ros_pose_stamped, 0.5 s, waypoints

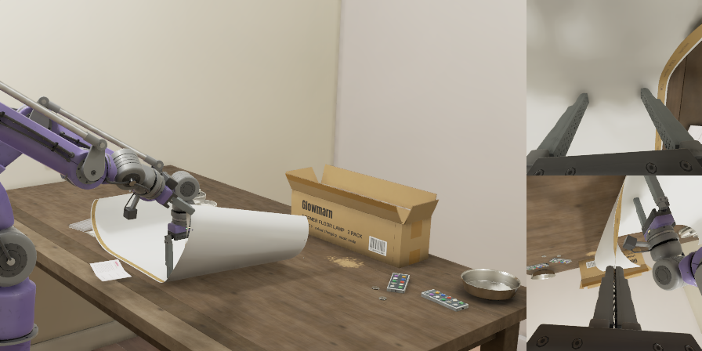R 411 -241 235, 83 3 -56, 18 93 32, 1. L 513 -122 13, 0 0 -100, -98 19 0, 79. Camera -850 -1520 768, 75 62 -24, 64 -77 2
right_pose: {position: {x: 0.4112, y: -0.2413, z: 0.2346}, orientation: {x: 0.158, y: 0.869, z: 0.100, w: 0.458}}
right_gripper: {position: 0.0013}
left_pose: {position: {x: 0.5126, y: -0.1223, z: 0.0131}, orientation: {x: 0.636, y: -0.772, z: 0.001, w: 0.002}}
left_gripper: {position: 0.0793}

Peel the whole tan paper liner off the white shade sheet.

right_pose: {position: {x: 0.4139, y: -0.2383, z: 0.2417}, orientation: {x: 0.163, y: 0.865, z: 0.111, w: 0.462}}
right_gripper: {position: 0.0000}
left_pose: {position: {x: 0.5136, y: -0.1225, z: 0.0080}, orientation: {x: 0.635, y: -0.772, z: 0.002, w: 0.001}}
